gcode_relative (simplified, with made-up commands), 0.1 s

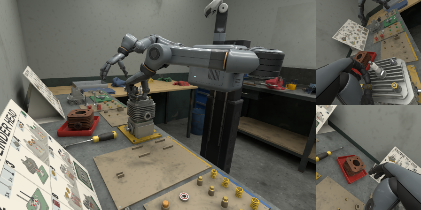R 526 -329 232, -2 0 -100, 99 -10 -2, 96, tips 17 -21 118, 30 113 120, 6 114 121, -19 114 117. L 582 -19 176, 0 1 -100, -42 91 1, 2, tips 17 -33 107, 25 -59 109, 6 -45 64, -14 -42 56. Base. Camera 977 584 379, -62 -73 -29, -77 64 4

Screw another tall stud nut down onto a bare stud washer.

T2 G91 G1 X-0.6 Y0.1 Z-0.1 A-0.1 B-0.1 C10.1 S5.8
T2 M100 (index) 0.1 -0.9 -0.4
